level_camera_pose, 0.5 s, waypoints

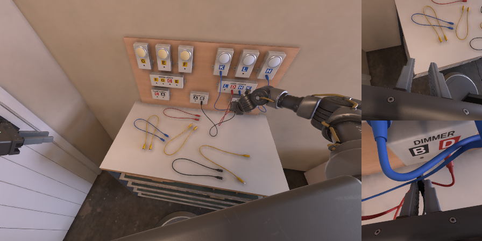R 348 623 611, 9 82 57, 99 0 -16, 11. L -477 407 265, 39 74 54, 82 0 -58, 25. Base. Head -13 50. Camera 744, 0 77 64, 100 0 0
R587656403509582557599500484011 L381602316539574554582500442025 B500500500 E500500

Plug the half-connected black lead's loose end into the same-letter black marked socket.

R589656404509582557599500484000 L381602316538574555582500443025
